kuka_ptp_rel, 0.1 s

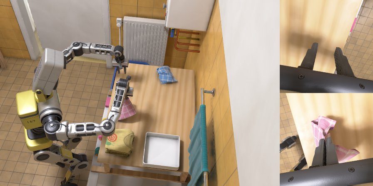R joints 88 18 -74 77 -95 89 -6, 531 -19 978, 14 24 -96, 90 -44 2, 3. L joints 94 34 -91 63 -88 87 -87, 589 244 937, 10 -5 -99, -90 43 -11, 36. Torso joints 360. Base. Camera 180 -1132 2484, 24 58 -78, 94 -33 4

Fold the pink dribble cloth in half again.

R: PTP_REL {A1 0.93, A2 0.33, A3 0.77, A4 0.29, A5 0.45, A6 0.37, A7 0.07}
R: GRIP(1.6)
